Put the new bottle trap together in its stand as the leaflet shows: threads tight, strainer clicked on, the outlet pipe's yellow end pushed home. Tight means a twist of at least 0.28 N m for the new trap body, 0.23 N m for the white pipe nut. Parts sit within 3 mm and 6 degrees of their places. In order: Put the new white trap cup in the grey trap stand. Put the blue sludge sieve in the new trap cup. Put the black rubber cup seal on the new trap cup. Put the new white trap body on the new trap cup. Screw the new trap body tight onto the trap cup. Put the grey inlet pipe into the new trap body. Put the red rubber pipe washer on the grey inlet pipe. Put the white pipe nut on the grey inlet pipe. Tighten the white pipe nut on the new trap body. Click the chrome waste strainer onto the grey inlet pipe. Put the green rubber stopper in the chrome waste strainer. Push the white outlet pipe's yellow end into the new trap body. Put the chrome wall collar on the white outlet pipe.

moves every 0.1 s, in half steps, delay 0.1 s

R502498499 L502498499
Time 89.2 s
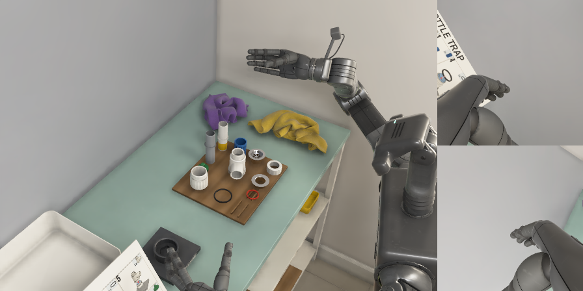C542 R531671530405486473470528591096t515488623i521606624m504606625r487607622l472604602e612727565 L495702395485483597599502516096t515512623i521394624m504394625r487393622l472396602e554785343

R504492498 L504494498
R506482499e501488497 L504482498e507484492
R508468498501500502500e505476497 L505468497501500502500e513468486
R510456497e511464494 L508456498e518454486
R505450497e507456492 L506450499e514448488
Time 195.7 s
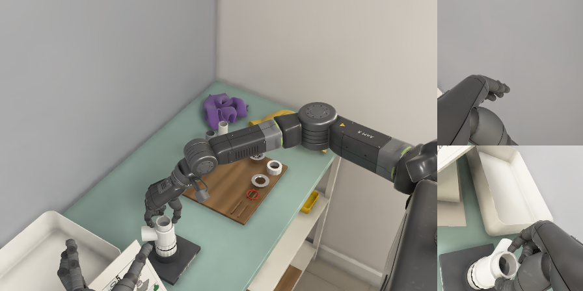C542 R469747451500600500403500474024t515520625i515574626m506543574r490540566l478539559e566689481 L461656362502483599600501498096t515512623i521394624m504394625r487393622l472396602e519733292

R503498499500502500500t500505500i500493500
R503498499500504500500t501506499i501492499r500500499
R503498499500506500500t501518496i502481495m500500498r500500497l501501498
R503498502500516500500t503529491i504472490m500500497
R503498502500524500500t503532489i504470488m500500497r500500497l501501497
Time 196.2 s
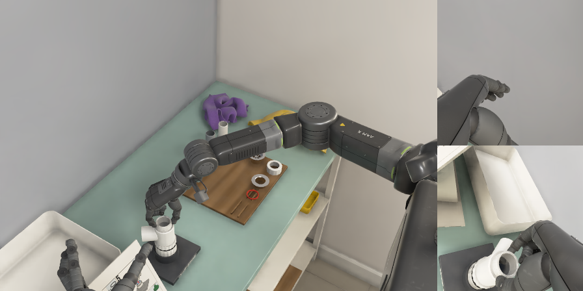C542 R469747451500600500402500480020t515522624i515570626m506543572r490540564l479540558e566689481 L461656362502483599600501498096t515512623i521394624m504394625r487393622l472396602e519733292

R502496501500528500500t504533489i505469488m500500497r500500497e497486498
R502496501500530500500m500500497r500500497l500500498
R502496501500530500500m500500497r500500497l500500498
R503498499500530500500t507532489i493469487m500500497r500500497l500500498
R503496499500530500500t511531490i490469487m500500497l500501498
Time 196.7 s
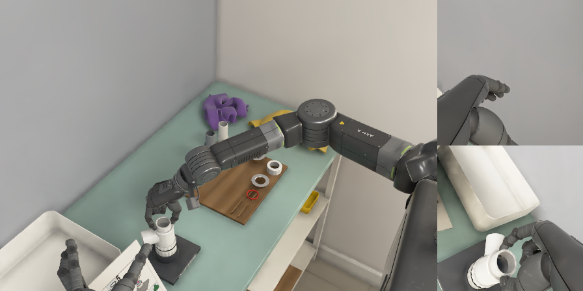C542 R469747451500600500400500506016t508525623i527569626m506543567r490540560l479540554e565687481 L461656362502483599600501498096t515512623i521394624m504394625r487393622l472396602e519733292

R504496500500530500500t514530490m500500497r500501497l500501498
R503496502500530500500t514532489i500468488m500500497l500501498
R503498502500530500500
R502498501500530500500m500501499r500501499l500501499e485492486
R502498501500528500500i494467486
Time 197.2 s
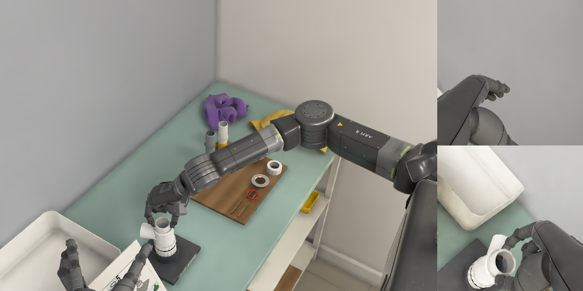C542 R469747451500600500405500532018t516523624i528569626m506544563r490541557l478542551e563686479 L461656362502483599600502498096t515512623i521394624m504394625r487393622l472396602e519733292

R502498501502528501500
R503498499500528500500t510532488m500501499r500502499
R503498499500520500500i503469488
R503496502t502533488i505470489
Rt498532489
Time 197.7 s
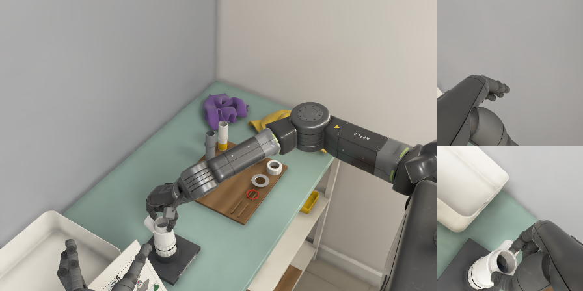C542 R469747451500600500413500549019t525523624i514570625m506545562r490543556l478542551e560686476 L461656362502483599600501498096t515512623i521394624m504394625r487393622l472396602e518733292

hold
Rt496531489
hold
hold
R502498501500504500500
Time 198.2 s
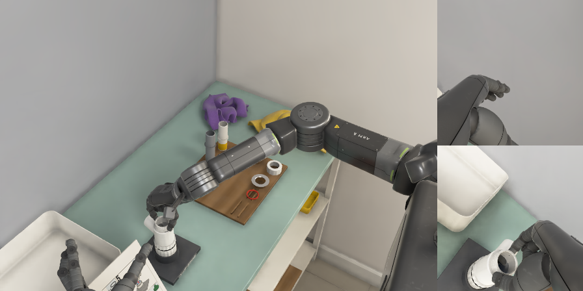C542 R469747451500600500413500549019t522523624i514570625m506545562r490543556l478542551e561686476 L461656362502483599600501498096t515512623i521394624m504394625r487393622l472396602e518733292

R502498501500510500500t497531489i506469488
R503498499500516500500
R504496500500516500500
R504498500500516500500i495467487
R503496502500516500500t509530490i492468487
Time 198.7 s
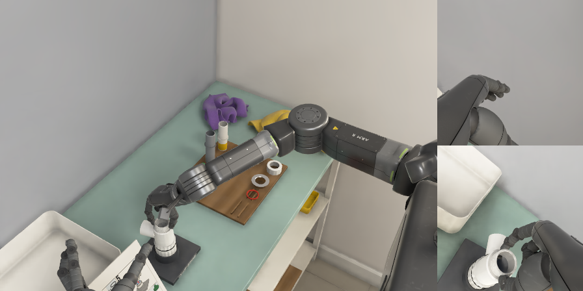C542 R469747451500600500420500560019t510523624i517570626m506545562r490543556l478542551e559686474 L461656362502483599600501498096t515512623i521394624m504394625r487393622l472396602e518733292

R502498501500516500500t513530490
R502496501500516500500t510532489i506469489
R503496502500518500500
R503496502500516500500t501533489
R503498499502512501500
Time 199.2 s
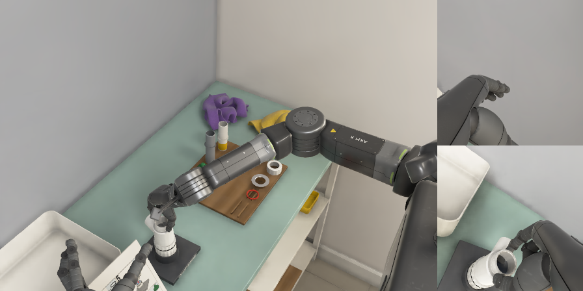C542 R469747451501600500428501570020t520522624i520570626m506545562r490543556l478542551e557686471 L461656362502483599600501498096t515512623i521394624m504394625r487393622l472396602e518733292

hold
Ri499468487
hold
hold
R503498502500512500500t508532489i494467486
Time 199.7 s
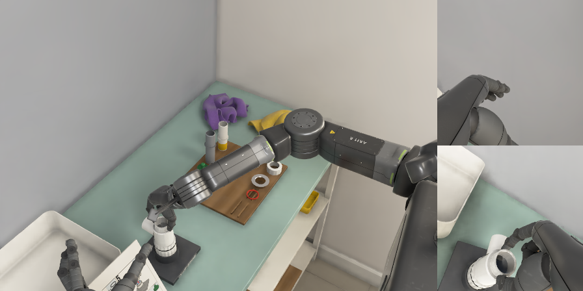C542 R469747451500600500430500571019t514523624i528569626m506545562r490543556l478542551e556686470 L461656362502483599600501498096t515512623i521394624m504394625r487393622l472396602e518733292

R502496501500524500500e488496481
R503496499500530500500t512532489i497467486
R502496501500530500500t507533489i505470489
R504496500500532500500
R503496502500532500500t498532489
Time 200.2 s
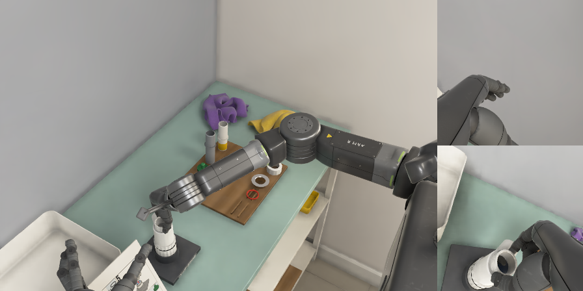C542 R469747451501600500449500586020t524523624i514570625m506545562r490543556l478542551e553687465 L461656362502483599600501498096t515512623i521394624m504394625r487393622l472396602e518733292

R503496499500532500500
R502496501500532500500
R503496502502530501500t498532489
R503496502502530501500
R503496502502532501500
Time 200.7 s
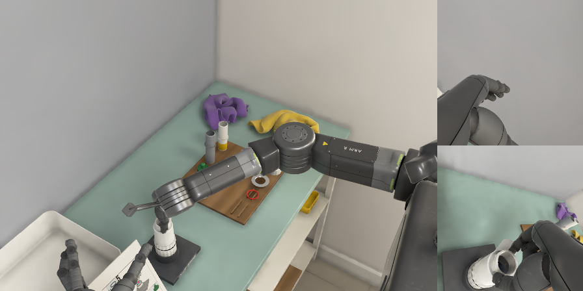C542 R469747451500600500474500597020t520523624i514570625m506545562r490543556l478542551e549688458 L461656362502483599600501498096t515512623i521394624m504394625r487393622l472396602e518733292

R504498500500532500500t499531489i506469488e483498459
R504498500500532500500
R503496502500528500500
R503498499500518500500i495467486
R503496499t508531489
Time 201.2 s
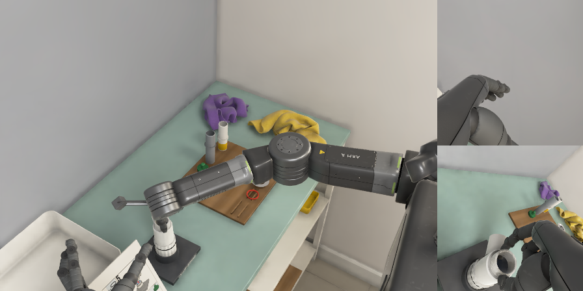C542 R469747451501600499498501600018t511524624i526569626m506545562r490543556l478542551e545688449 L461656362502483599600501498096t515512623i521394624m504394625r487393622l472396602e519733292

Rt511531489
hold
Rt510532489i500468487
hold
hold
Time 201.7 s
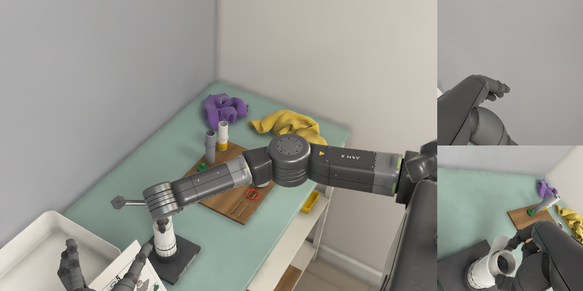C542 R469747451501600500498500600020t517523624i526569626m506545562r490543556l478542551e545688449 L461656362502483599600501498096t515512623i521394624m504394625r487393622l472396602e519733292

Ri495467486
R503496502
Rt508532489
Rt505532489i505470489
Rt501533489
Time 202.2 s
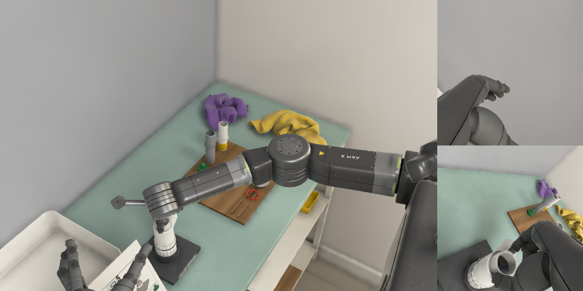C542 R469747451501600499498501600020t524522624i514569625m506545562r490543556l478542551e545688449 L461656362502483599600501498096t515512623i521394624m504394625r487393622l472396602e519733292

R502496501502502501500
R502496501502506501500t498532489
R504496500500510500500
R504496500500514500500
R503496502500516500500t498532489
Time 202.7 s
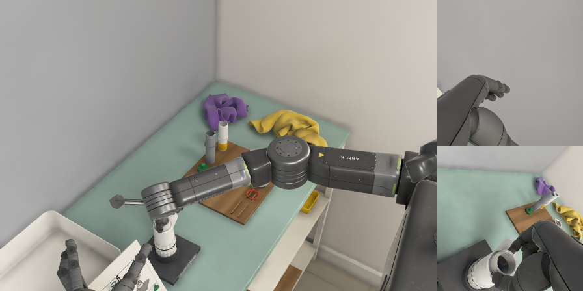C542 R469747451500600500504500600020t521523624i515570626m506545562r490543556l478542551e544688446 L461656362502483599600501498096t515512623i521394624m504394625r487393622l472396602e519733292

R503496499500518500500
R503496502500518500500
R504496500502518501500
R504496500502518501500i505468488
R504496500500514500500
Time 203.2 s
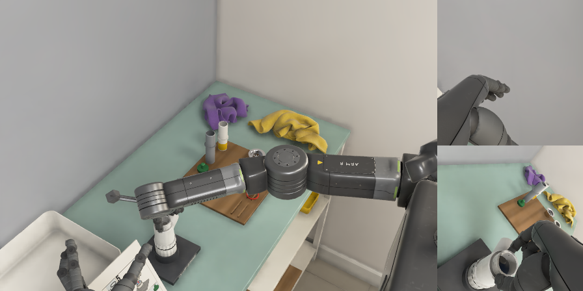C542 R469747451500600500520500598020t517523624i514570626m506545562r490543556l478542551e542689438 L461656362502483599600501498096t515512623i521394624m504394625r487393622l472396602e519733292

hold
hold
hold
hold
Rt501532489
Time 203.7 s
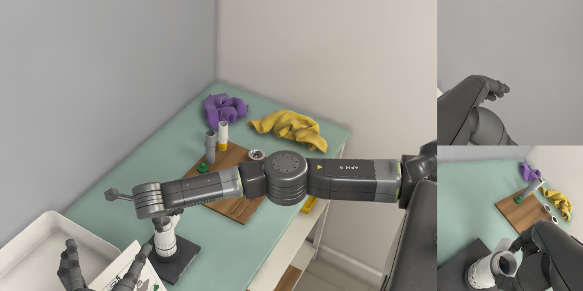C542 R469747451501600499522501597020t517523624i515570626m506545562r490543556l478542551e542689435 L461656362502483599600501498096t515512623i521394624m504394625r487393622l472396602e519733292

R506496501
hold
R506496501
hold
hold
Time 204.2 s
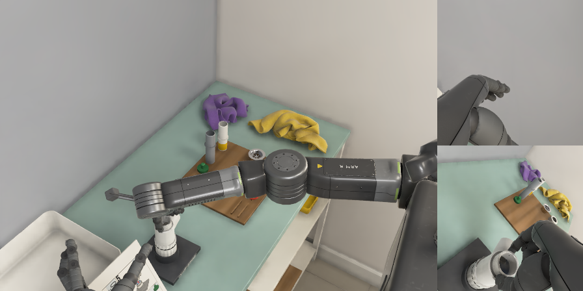C542 R469747451500600499522501597020t516523624i515570626m506545562r490543556l478542551e542689436 L461656362502483599600501498096t515512623i521394624m504394625r487393622l472396602e519733292

Rt501524493i504475492
R504496500502498501500t500508498i501491498
R506496501502496501500t500499500i500501500
R505498503500490500500
R502498504500468500500t500499500i500502500
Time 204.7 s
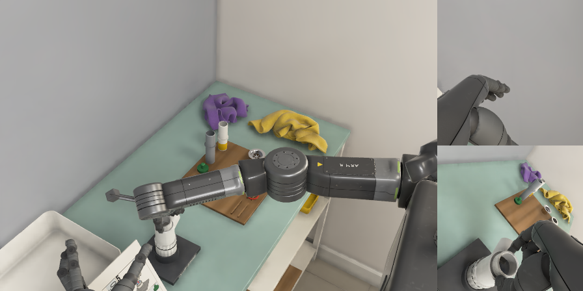C542 R470747451500600500519500598024t516520624i515572626m506545562r490543556l478542551e543689440 L461656362502483599600501498096t515512623i521394624m504394625r487393622l472396602e519733292

R502496501500446500500t500499500i500502500
R503496502499432502500t500495500i500505500m500499502r500499501l500499501e531488596
R504498500497418501500t499495500m500499506r500499502l500500503
R504500500498400499500t499497500i500502500r500498506l500499504
R503500499500388500500t499500500m500500506r500499504l501498506e558488601
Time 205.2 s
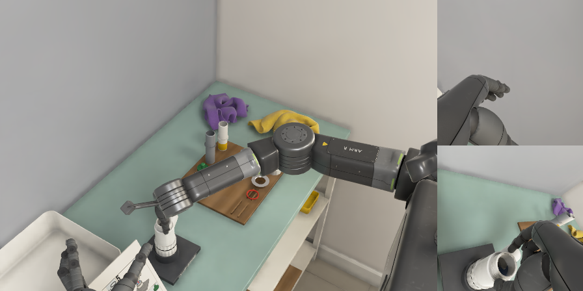C542 R470747451501600500457500590030t516515624i515577626m506544567r490542559l478541554e551687463 L461656362502483599600502498096t515512623i521394624m504394625r487393622l472396602e519733292

R502498501499384502500m500500506r500499506l501498503
R503496499497384501500r500499505l500500502e557494576
R503494499497384501500m500500503r500499503l500500502e551492559
R500496500499394502500t500501500r500500502
R499496502499410502500e521502522
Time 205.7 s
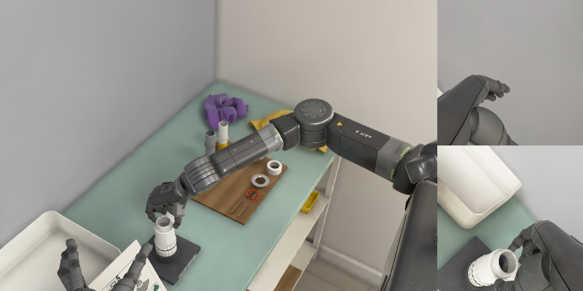C542 R470747451501600501401501514029t515516625i515577626m506544574r490540565l478540559e565685480 L461656362502483599600502498096t515512623i521394624m504394625r487393622l472396602e519733292

R500500500497422501500
R501498503497444501500l501499501
R500496500498472503500
R503498499499492502500
hold
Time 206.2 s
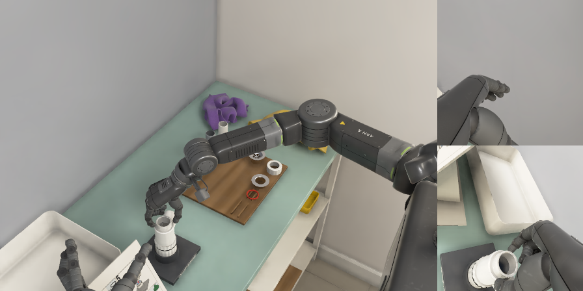C542 R469747451500600500403500474029t515517625i515577626m506544574r490540566l479539560e566687482 L461656362502483599600501498096t515512623i521394624m504394625r487393622l472396602e518733292

hold
hold
hold
R502500501
hold
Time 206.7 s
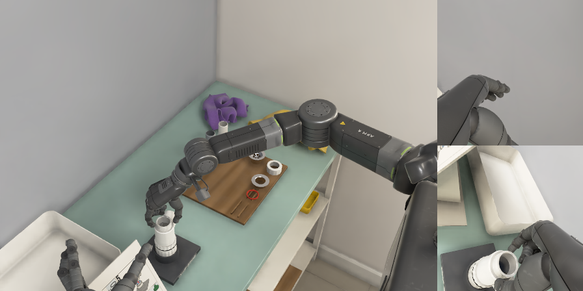C542 R469747451500600500403500474029t515517625i515577626m506544574r490540566l479539560e566688482 L461656362502483599600501498096t515512623i521394624m504394625r487393622l472396602e518733292

hold
R502498501
hold
hold
Rt499503500i500495500
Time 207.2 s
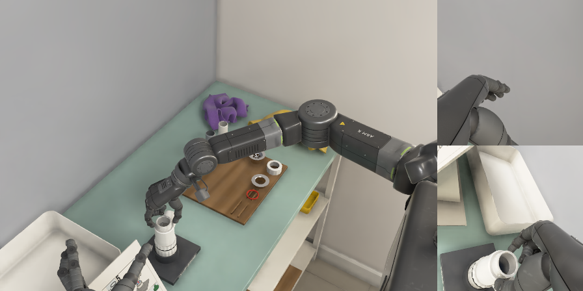C542 R469747451500600500403500474029t515517625i515577626m506544574r490540566l479539560e566688482 L461656362502483599600501498096t515512623i521394624m504394625r487393622l472396602e518733292

R503498499500502500500t499505500i500493500
Rt500505500i500493500
R502496501500504500500t500505500i500493500
R503496502500504500500t501506499i501492498l500500499
R503498502500506500500t502518496i503481495m500500498r500500497l500500498
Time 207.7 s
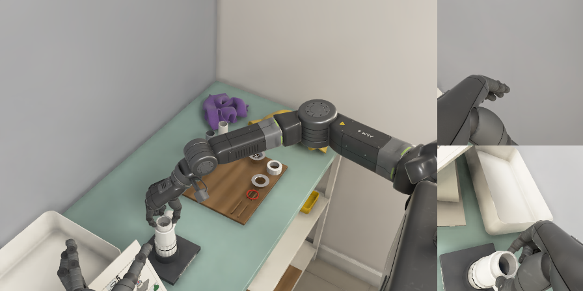C542 R469747451501600500403500476022t515520625i515571626m506544574r490540566l479539560e566687482 L461656362502483599600501498096t515512623i521394624m504394625r487393622l472396602e518733292

R503498502500514500500t503529491i505471490m500500497l501500497
R502496501500524500500t503532489i505470488m500500497r500500497
R503496499502530501500t503532490i503468488m500500497r500500497l501500497
R503498499502530501500t503531490i499468487m500500497e496484495
R503498499500530500500t507530490i493468487m500500497r500500497l500500498
